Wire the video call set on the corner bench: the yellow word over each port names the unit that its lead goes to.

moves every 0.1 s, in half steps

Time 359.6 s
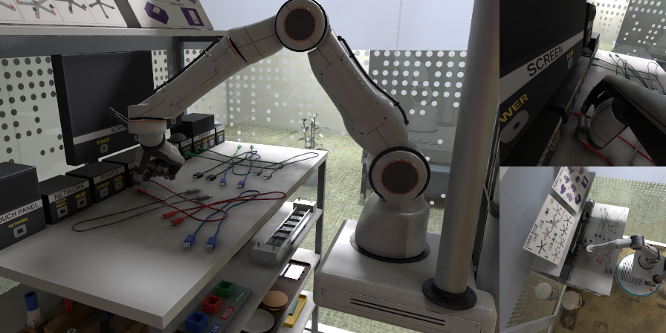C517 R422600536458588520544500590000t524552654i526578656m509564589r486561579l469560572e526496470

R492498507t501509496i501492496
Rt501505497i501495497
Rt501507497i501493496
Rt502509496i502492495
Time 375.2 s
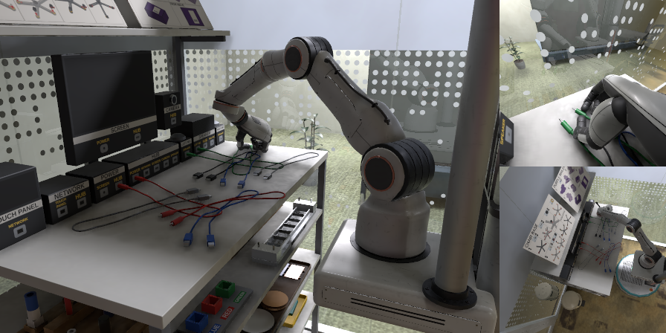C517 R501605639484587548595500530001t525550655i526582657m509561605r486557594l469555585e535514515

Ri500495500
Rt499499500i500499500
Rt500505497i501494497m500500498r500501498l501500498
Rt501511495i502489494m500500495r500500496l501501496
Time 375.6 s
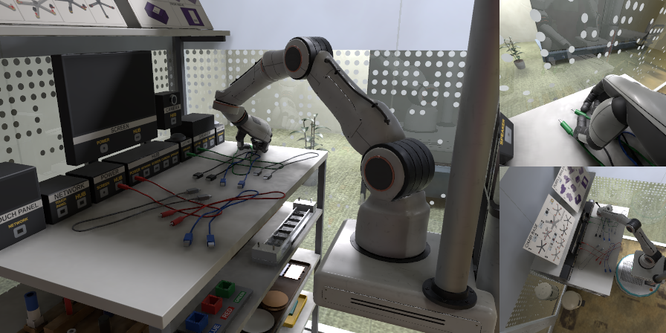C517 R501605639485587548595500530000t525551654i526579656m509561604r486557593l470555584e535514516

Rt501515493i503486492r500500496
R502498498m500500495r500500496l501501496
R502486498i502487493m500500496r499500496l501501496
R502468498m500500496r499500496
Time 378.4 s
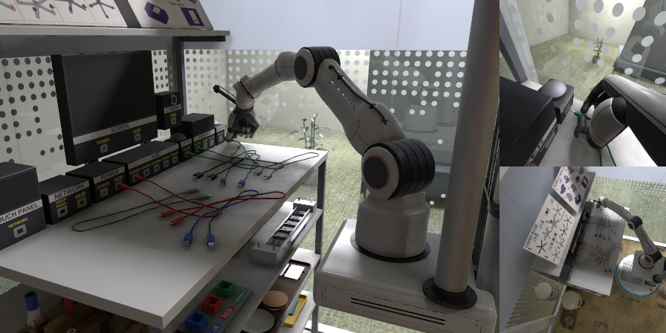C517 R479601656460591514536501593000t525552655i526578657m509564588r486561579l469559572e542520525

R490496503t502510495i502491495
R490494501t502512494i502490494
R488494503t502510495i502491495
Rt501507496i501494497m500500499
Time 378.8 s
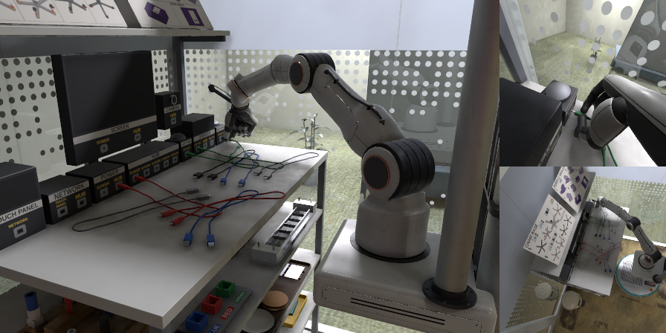C517 R477600658464592514539502592000t525552655i526578656m509564589r486561579l469559572e539524526

Ri501493497
Rt502509495i502492496
Rt502511495i502490495m500500501
Rt502512494i502489494
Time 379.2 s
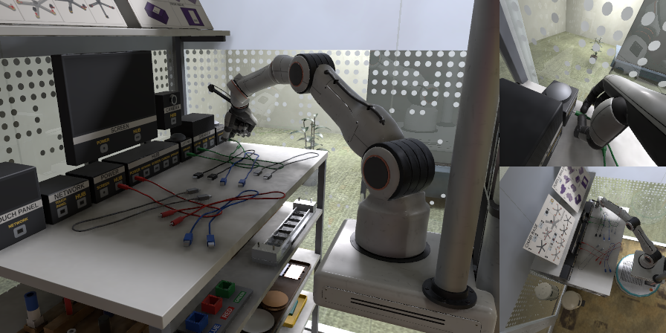C517 R477600658463592514539501592000t525552654i526578657m509564589r486561579l469559572e539524526

Rt502513494i502488494
Rt502510495i502491495
Rt501508497i501494497m500500499
Rt501509496i501492496
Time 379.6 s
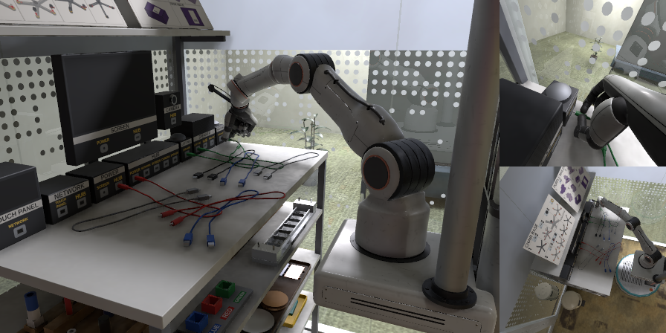C517 R477600658463592514539501592000t525552655i526578657m509564589r486561579l469559572e539524526

hold
Rt501508496i501494497
Rt501509495i501492496m500500501
R496496498500502500500t502513493i502488493
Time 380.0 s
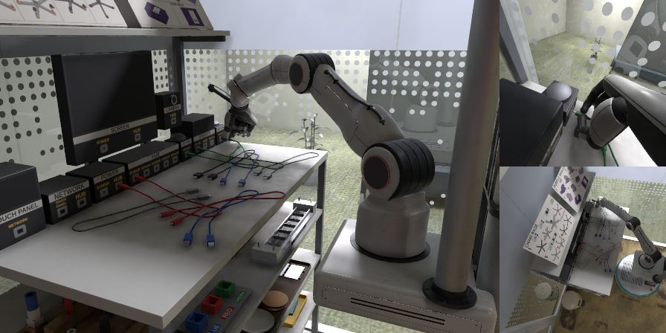C517 R477600658463592514539501592000t525552655i526578657m509564589r486561579l469559572e539524526

R488494501500506500500
R484498501505510508500t503516492i503486492
R486502501509510519500t504519490i504483490
R490502499505508512500t504521488i504481488
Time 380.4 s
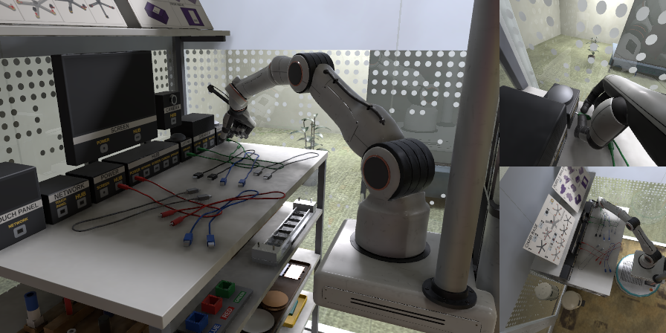C517 R474601659458588520545502589000t525553654i526578657m509564589r486561579l469559572e539524525

R492492501495504490500t505524487i505478487
R490490501493500482500t505526485i505476485
R492492499t506529482i506474482
R494494498t505529482
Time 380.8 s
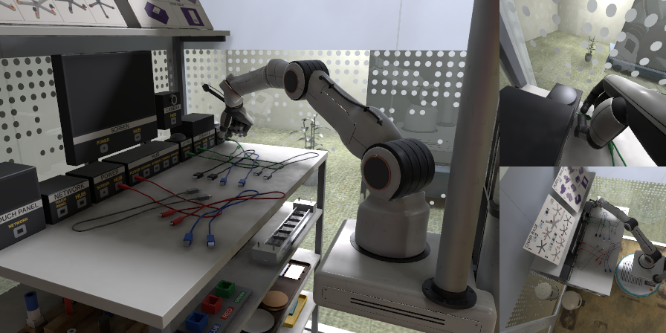C517 R474600659465592516546502589000t525553655i526578657m509564589r486561579l469559572e536528527

hold
R494496500
R492496501
hold
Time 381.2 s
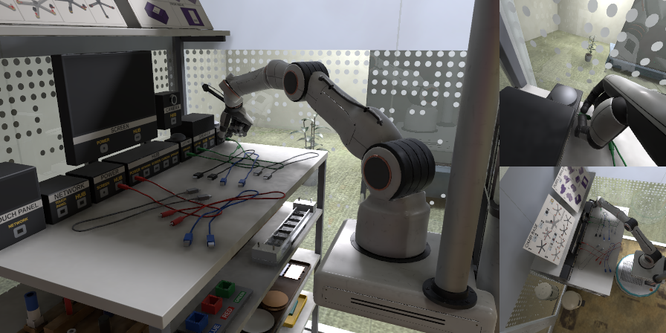C517 R473600659465592517546502589000t524553655i526578657m509564589r486561579l469559572e536529527

hold
R496496498t504521488i504480488
R500498498t501506497i501494497
Rt500499500i500501500
R502498498t500498500
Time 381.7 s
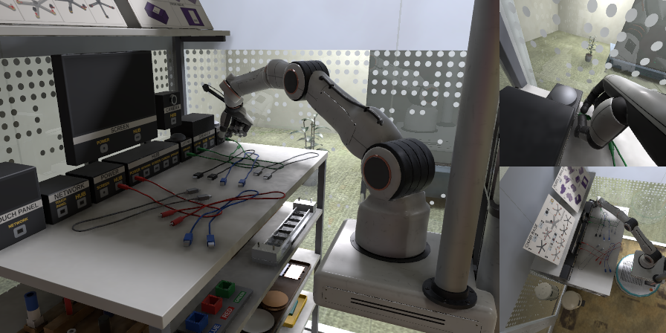C517 R473600659465592517545501589000t524553655i526578657m509564589r486561579l469559572e536529527

R512498493t500498500i500502500
R523498488500502500500t500497500i499503500
R529500486504506506500t500494500i499507500m500499503r500499502l500499502
R527502486507510510500t500495500m500499508r500498506l501498505
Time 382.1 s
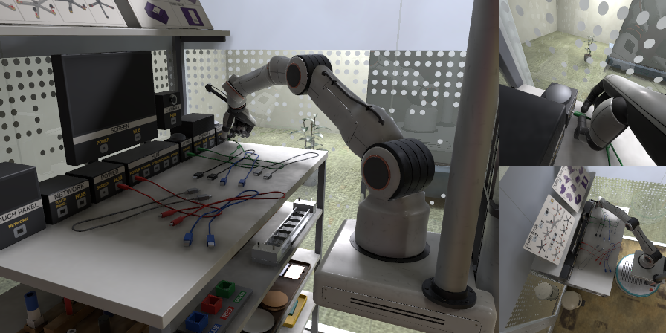C517 R477600658463591519547501588003t524549655i525583657m509563590r486561580l469559572e538523525

R523504488507512510500t500498500i500503500m500499508r500495507l501496506
R515504491507510508500t500501500m500500509r500498508l501498507
R508502493m500500503r500500505
R502498496500502500500m500500503r500501505l500501504
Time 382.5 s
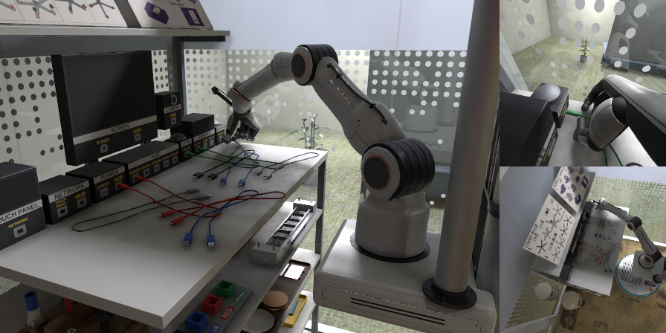C517 R480602656460588525553500585006t524547655i525586657m509562600r486558589l469556581e540518522

Rm500500503r500500503l501500502
Rr500500503l501500502
Rt500502500i500496500m500500504r500499502l501499502
R498498498t500505500i500494500
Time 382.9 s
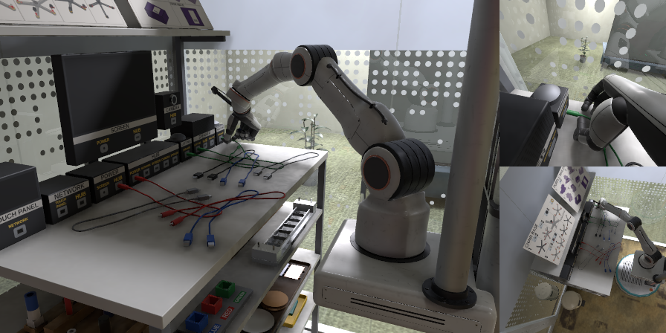C517 R480601656460588525553500585005t524548655i525585657m509562603r486558593l470556584e540519523

R496498498
Rt500504500i501494499
Rt500498500i501494499
Ri501494500
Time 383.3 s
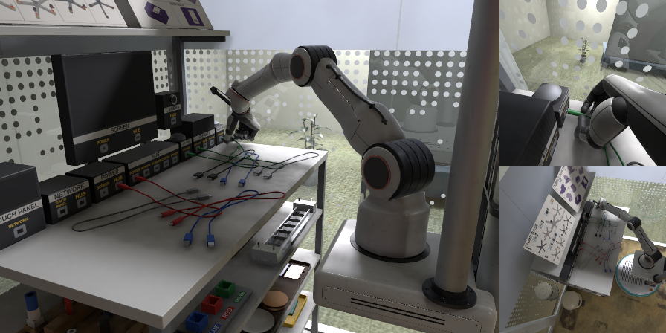C517 R480602656460588525553500585000t524552655i526578657m509562605r486557594l470555584e539519523

Rt501503498i501497498
Rt502513495i502490494m500500497r500501497l500501497
Rt503522490i503483489m500499495r500500496l501500496
R500496498t503522489i503481488r500500496l501501496
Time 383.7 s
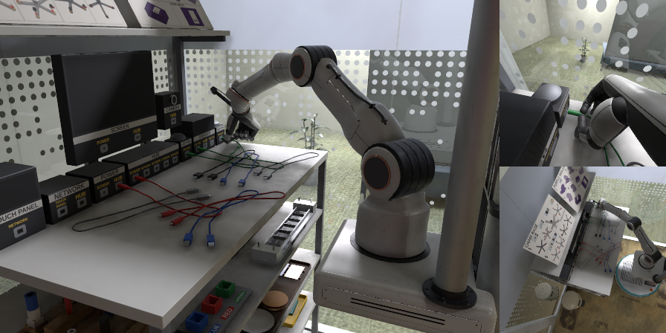C517 R480602656460588525553500585000t524553654i527575656m509562602r486557591l470556582e539519523

R498494500t503522488m500500495r500500496l501501496
R494494502t503520490i502483490m500500495r500500496
R492494501t504522488i503481488r500501496l500501497
R488492499m500500496r499501496l500501497
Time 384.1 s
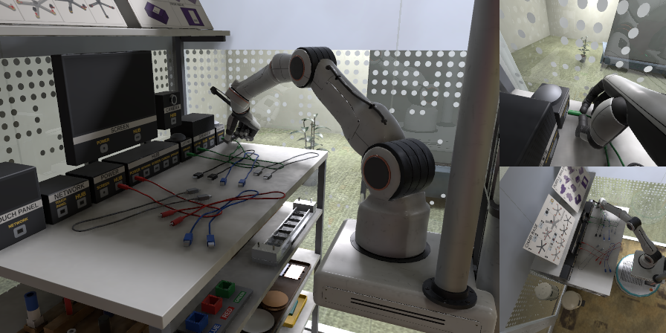C517 R480602657461589524553500585000t523554654i528575656m509561597r486557587l470557578e539520523

R486492499m500500496r499501496l500501497
R486494501m500500496r499501496l500501497
R484494501m500501496r500501497l500501497
R482494499
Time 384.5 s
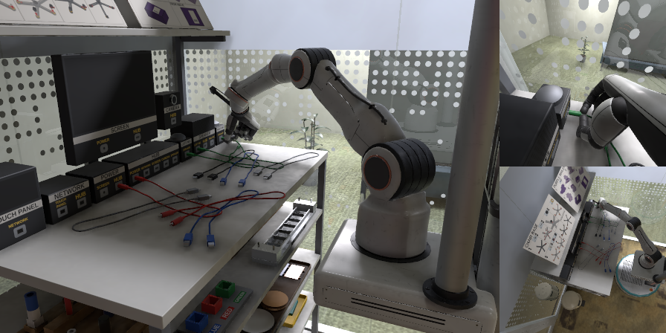C517 R479602657461589525554501584000t521555654i527575655m509562592r486558582l469558574e539521524

R480494499m500502498r500502498l500501499
R478494500
R478494500
hold
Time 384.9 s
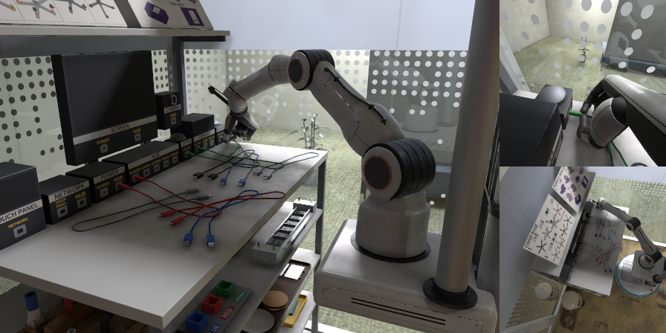C517 R478601658460588525554501584000t520555654i527575655m509564589r486560580l469560572e538522524

hold
R492496499t507519490i504483490m500500501r500501500
R500498498t506511495i502492495m500497505r500498503l500500503
R500498498t504501500i500503500m499500508r500497509l502496507
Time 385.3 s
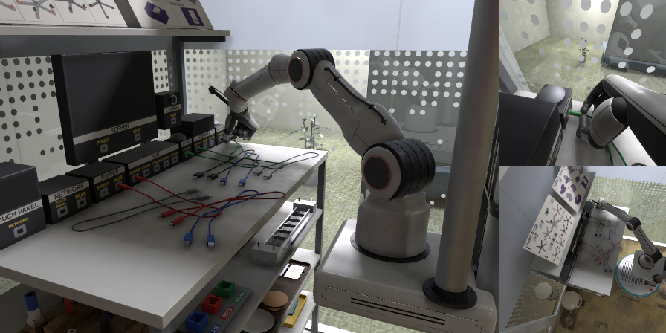C517 R478601657460588525553500585000t521555654i527575655m509562592r486559582l469559574e538521524

R500498498t503497500i499507501m499499509r500497512l501496510
R510496495t503497501i498507502m500500506
R526494492500502500500t503497500m500500503r500501505l500500505
R541492487500508500500i500501500m500500503r500500502
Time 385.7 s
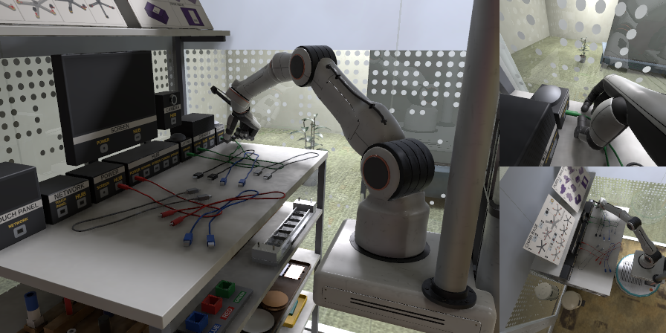C517 R481601657460588525554500584000t525551655i525583657m509562600r486557593l469556584e539519523

R549492483500514498500m500500503
R551496482498524498500m500500503
R553498484498530498500t499501500i500499500m500500503
R553502482498532496500t498502500m500500503
